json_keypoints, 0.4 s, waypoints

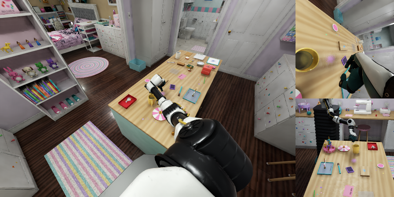R 472 -651 180, -29 -34 -89, 76 -65 0, 10, tips 17 29 106, 18 65 107, 6 44 74, -10 40 66, -21 39 59. Base. Head -44 47. Camera 53 -66 802, 50 -47 -73, -69 -72 0
{"arm": {"points": [507.3, -610.2, 286.8, 460.7, -641.3, 179.6, 483.3, -660.6, 179.5], "thumb": [17.5, 29.4, 106.3], "index": [17.8, 64.8, 107.4], "middle": [6.3, 43.5, 74.3], "ring": [-10.0, 40.2, 66.0], "little": [-21.0, 39.1, 59.3]}, "base": [0.0, 0.0, 0.000], "head": [-0.761, 0.813]}

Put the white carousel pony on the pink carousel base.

{"arm": {"points": [503.0, -611.2, 287.6, 456.7, -642.1, 180.2, 479.5, -661.6, 180.2], "thumb": [17.5, 29.2, 106.5], "index": [17.7, 64.8, 107.3], "middle": [6.3, 43.6, 74.4], "ring": [-10.2, 40.3, 66.2], "little": [-20.6, 39.1, 59.3]}, "base": [-106.8, -24.2, 0.025]}
